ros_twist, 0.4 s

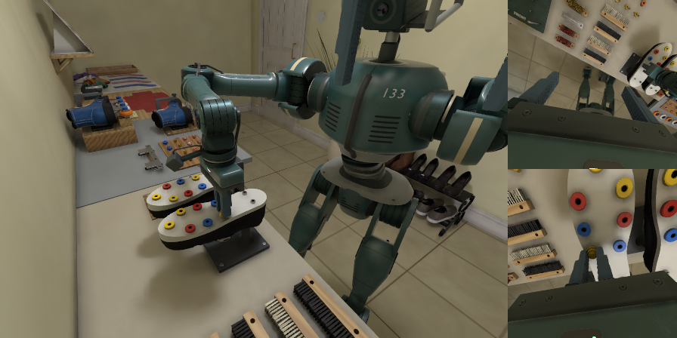R 463 -126 172, 0 1 -100, -27 -96 -1, 15. L 468 152 483, 0 0 -100, 0 -100 0, 110. Base. Camera 728 203 527, -63 -58 -52, -68 74 1

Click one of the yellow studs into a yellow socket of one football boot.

right_twist: {linear: {x: -0.002, y: 0.000, z: 0.029}, angular: {x: 0.00, y: 0.00, z: 0.00}}
right_gripper: {position: 0.000}
left_twist: {linear: {x: 0.000, y: 0.000, z: 0.000}, angular: {x: 0.00, y: 0.00, z: 0.00}}
left_gripper: {position: 0.110}
cmd_vel: {linear: {x: 0.000, y: 0.000}, angular: {z: 0.000}}
